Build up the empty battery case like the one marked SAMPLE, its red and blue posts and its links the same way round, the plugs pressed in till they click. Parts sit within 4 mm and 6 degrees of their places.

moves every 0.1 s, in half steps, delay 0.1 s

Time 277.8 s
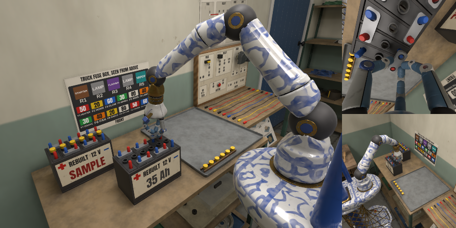C526 R480615447492599509436488576016t500479647i506511643m493511643e549509417

R502524499
R502518499
R500510500
hold
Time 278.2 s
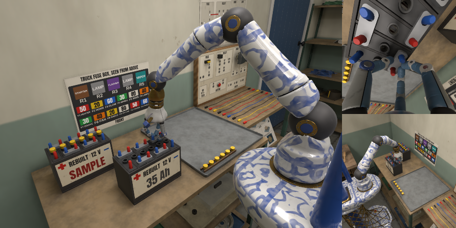C526 R480620447492599509436488576016t500479647i506511643m493511643e548511418

hold
Rt500512495i494490494m507492494
Rt500504498i498496498m502497498
Rt500499500i501500500m499500500
Rt500499500i501501500m498501500
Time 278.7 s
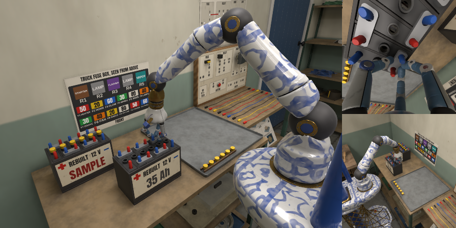C526 R480621447492599509436488576016t500479647i506511643m493511643e547511418

Rt500498500i502501500m498501500
Rt500497500i502501500m498501500
Rt500493500i508503501m493503501
Rt500492501i512502503m489502503
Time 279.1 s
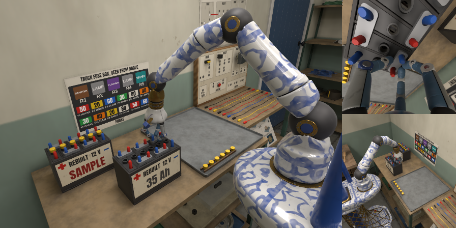C526 R480621447492599509436488576019t500477646i507512643m491512643e547511418

Rt500492501i512501503m489501503
Rt500494501i509500503m491500503
R502500499t500495501i506500501
R502486499499500498500t500495501m497500501
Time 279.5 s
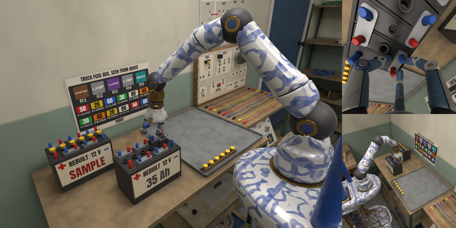C526 R480620447492599509436488576036t500471646i520514646m480514646e547511418

R501470502497500497500m498500500
R499458503490500492500t500502500
R498456501485500487500t500505500
R498472501489500490500
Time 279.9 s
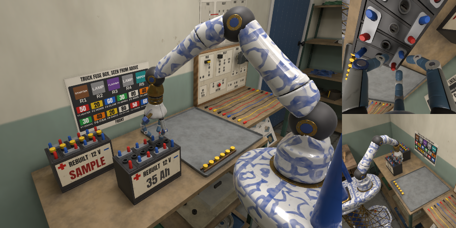C526 R481615447495600505435493576042t500467647i523514646m477514646e549510418

R498490501496500495500
hold
hold
R528498507500488500500t500503499i499499500m501499500
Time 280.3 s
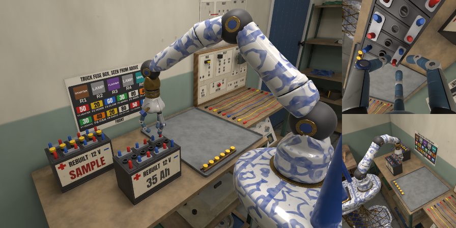C526 R480611447500600500435500576039t500472647i523514646m476514646e548512420

R556496516500474500500t500505499i496497499m505497499
R578494521500462500500t500502499i499499500m501499500
R591500526500454500500t500504498i495497498m505497498
R601508528500452500500t500499501i501501501m499501501
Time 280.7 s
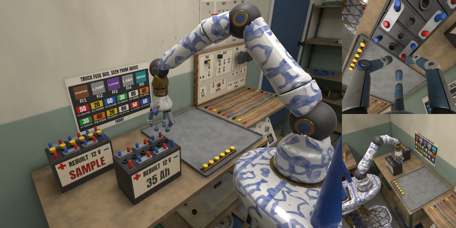C526 R491611449500600501423499564033t500475646i521512646m479512646e555507421

R599516529499452498500t500499501
R596528526501452497500
R591540526501456497500
R589544525499458498500
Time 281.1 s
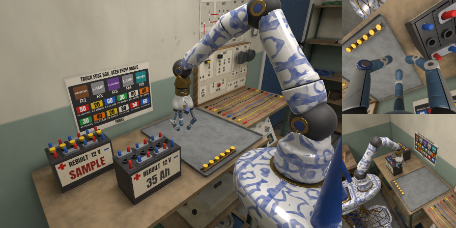C526 R512615455500600501405499532035t500475647i522513646m478513647e568502423

R589550525500456500500
R587550526500456500500e544510533
R586550524502458499500e545514535
R589552525502458499500e542516534
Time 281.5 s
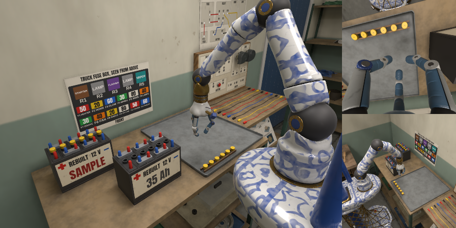C526 R529624460500600500400500503035t500475647i522513647m478513647e577503429

R589550525499458498500
R589550525499458498500
R587550526502458499500
R587550526502458499500
